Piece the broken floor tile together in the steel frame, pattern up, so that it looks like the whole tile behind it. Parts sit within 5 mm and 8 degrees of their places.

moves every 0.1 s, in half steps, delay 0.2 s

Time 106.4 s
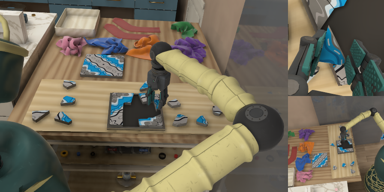C537 R524682479500600501420500559043e576612372

R434502443499576502500
R439500447499570502500
R446498455499560502500
R458504467499546502500
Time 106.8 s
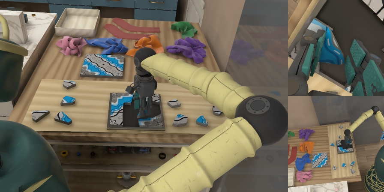C537 R510682467500600501465500594043e574602368

R473512478500530500500e494490499
R488514488500516500500
R495508496
R498500499500502500500
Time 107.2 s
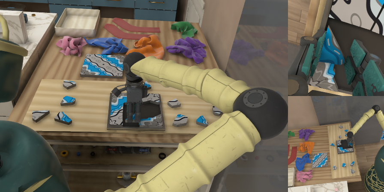C537 R502684460501600500494500600043e571596367

hold
hold
R497502501
R496506500
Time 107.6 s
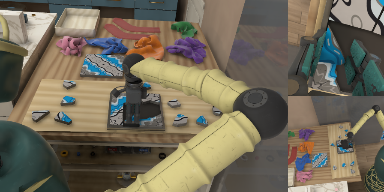C537 R501684460500600500496500600043e571596367

R496510500
R498514499
R501518498
R502518496
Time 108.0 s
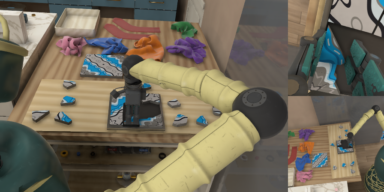C537 R501686460500600500496500600043e571596367

R501512498
R500504500500500500514
R498500499500500500507
hold
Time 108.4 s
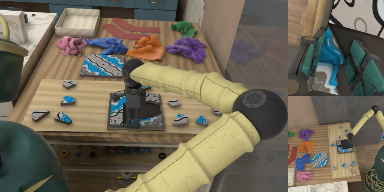C537 R501689459500600500496500600043e571598368

R500500500
R500498500
R500484500
R496470500500498500500
R482464500500492500500
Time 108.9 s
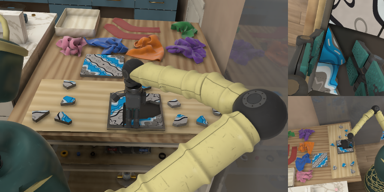C537 R501689459500600500496500600050e571598368

R466466502500482500533
R439478502500468500500
R414488504500456500500e474500552
R394496505498446499500e465506570
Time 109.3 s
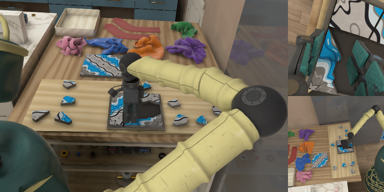C537 R497682459500600501489499599050e569595368

R380500506500440500500
R376502506499438502500
R376500506499436502500
R376502506500436500500e441514583
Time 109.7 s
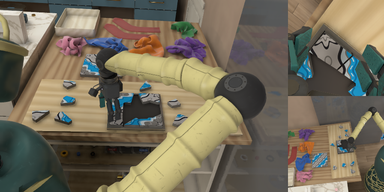C537 R475681460501600501451500587083e561595382

R378502507502438501500e438518581
R391510506501446503500e441522574
R410518504499454502500e449524562
R437524502499468502500
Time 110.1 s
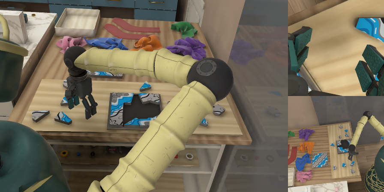C537 R447681462500600501416500554083e547597400

R462524502501480503500
R484514501
R496504500
R500500500500500500500
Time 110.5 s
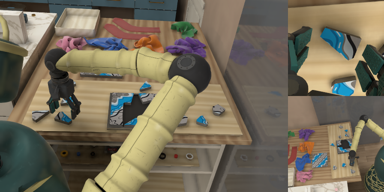C537 R432685463499600501405499530083e538601411

hold
R500502500
R500512500
R498522499
R500522500
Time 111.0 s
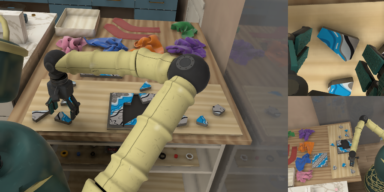C537 R432686463499600501404499529083e538602412

R500516500
hold
R500502500500500500478
hold
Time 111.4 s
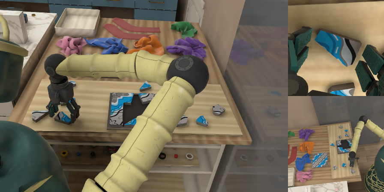C537 R432690463499600501404499529083e537603413

hold
hold
R500496500
R500480500
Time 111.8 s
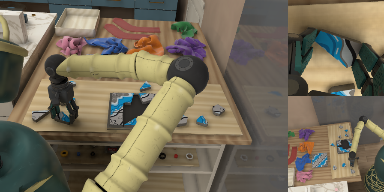C537 R432691463499600501404499529070e538604413

R500464500500498500500
R509458504500490500500
R522462510500480500500
R540478519500466500500
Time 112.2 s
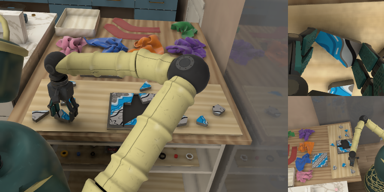C537 R432687463499600501404499529070e538602412

R556494526500452500500
R568500534498440499500e551552491
R577498538499432497500
R581500540501430498500
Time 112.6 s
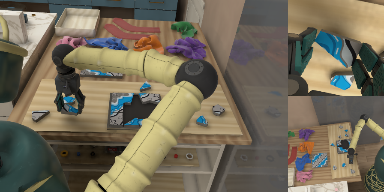C537 R440682467499600501400499503070e545605409

R581500540500430500500
R581500540500428500500
R579498539501428498500
R579498539501428498500e531542486
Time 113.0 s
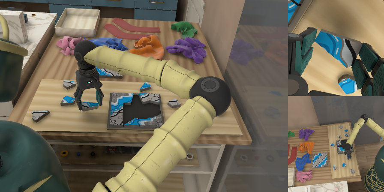C537 R458682475498600500412499452070e556617405

R579498539501428498500e528542487
R581500540501430498500
R581498540501430498500
R579498539500428500500
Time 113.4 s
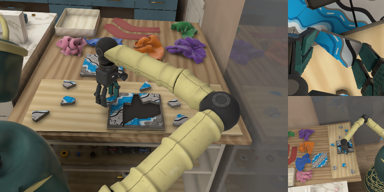C537 R476682484498600500451499413070e563626401

R577500538500430500500
R568502534501438498500
R557504529501448498500
R539512521501464498500e507522499
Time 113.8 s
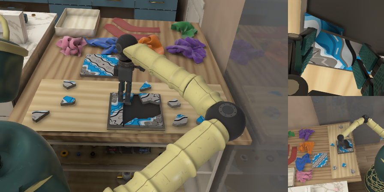C537 R494682493498600499503499400070e568632398

R523518513501478498500
R509512504501488498500
R502502501
hold
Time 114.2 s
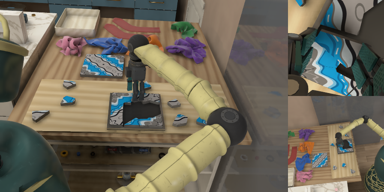C537 R504685497499600499533500405070e569637398

hold
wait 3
R497500501
hold
hold
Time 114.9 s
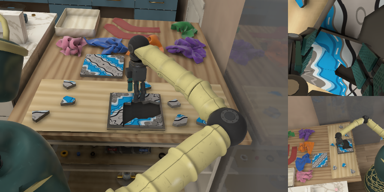C537 R504685497499600500534500406070e569637398

hold
R498500499
R498504499
R498510499
R499514502
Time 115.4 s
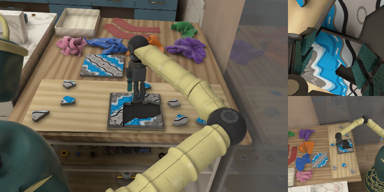C537 R503685497499600500534500406070e569637398

R498514504
R497510505
R497504505
R499502502500500500514
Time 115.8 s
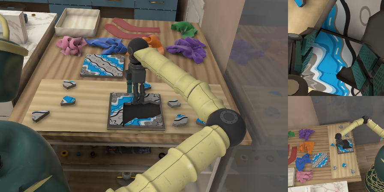C537 R503688498499600499534500406070e569638398

R500500500500500500507
hold
hold
R498498499
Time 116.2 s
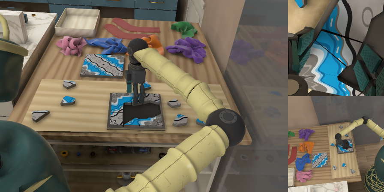C537 R503689498499600499534500406078e569639399

R498484499
R496470498
R483464494500498500500
R463466489500494500487
R438478482500488500500
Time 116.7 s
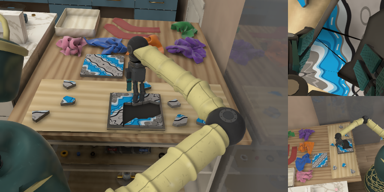C537 R503685498499600500534500406078e569637399

R413492473500482500500e481498522
R391500464500478500500
R376502462500476500500
R373500460499474502500
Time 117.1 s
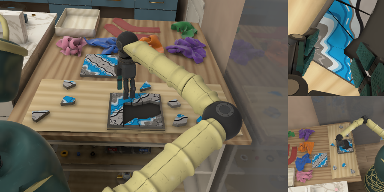C537 R490680494499600500542500409065e565634402

R371500459499474502500e451498548
R373500460499474502500e445500551
R373502460499474502500e438496553
R371500459500474500500e431492554
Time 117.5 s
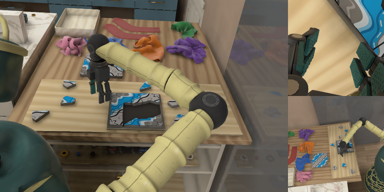C537 R462680486499600500559500419065e556632411

R371500459500474500500
R373500460499474502500
R376502462499476502500
R390506466499478502500
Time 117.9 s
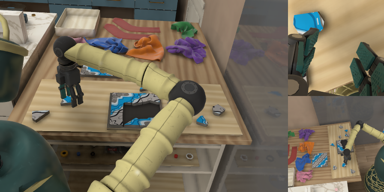C537 R433681477500600500574500433065e540630423

R407512472499482502500
R436520481499488502500e451518528
R461522488500492500500e472518518
R483514494
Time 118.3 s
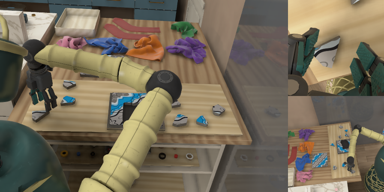C537 R409682469499600499584500446065e523629433

hold
R500498500501500503500
hold
R500502500
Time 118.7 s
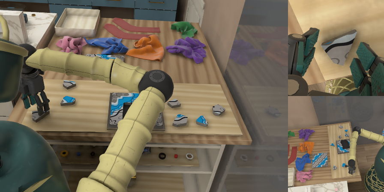C537 R403685467500600499586500449065e519631435

R500514500
R500526500
R500524500
R500516500
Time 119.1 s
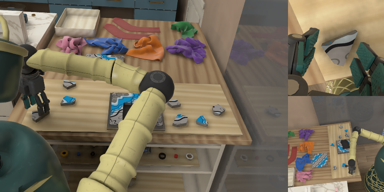C537 R403686468499600499586501449065e519632435

hold
R501502498500500500479
hold
hold
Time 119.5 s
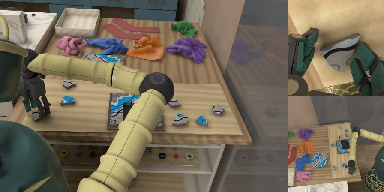C537 R403690468499600499586501449065e519633436

hold
R500496500
R500480500
R500464500
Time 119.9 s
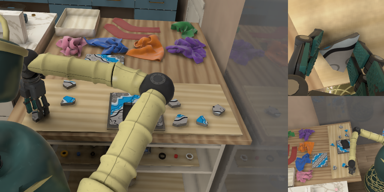C537 R403690467499600499586501449052e519633436

R512458499500508500500
R525464498500520500500
R547478498500536500500
R565492497498550499500
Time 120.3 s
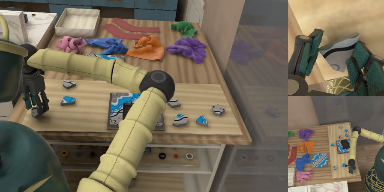C537 R404684467499600499585501447052e520630434

R580498495498562499500
R590498496500570500500e574484451
R595498496500572500500e574484446
R595500496500572500500e571482443
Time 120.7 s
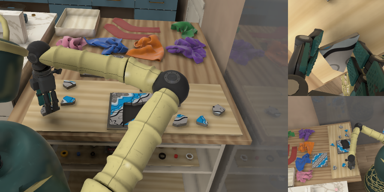C537 R418681467499600499560500420052e532625427

R592500497500572500500e567482441
R592498497498574499500e564482439
R595498496498574499500e560484438
R595498496500572500500
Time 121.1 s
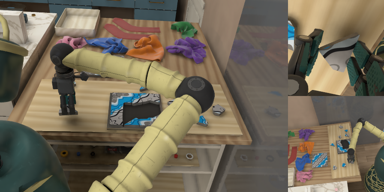C537 R439681466498600500508500400052e548622414

R593498495501572498500
R592498497499572497500
R592498497498572499500
R595500496500572500500e545490433
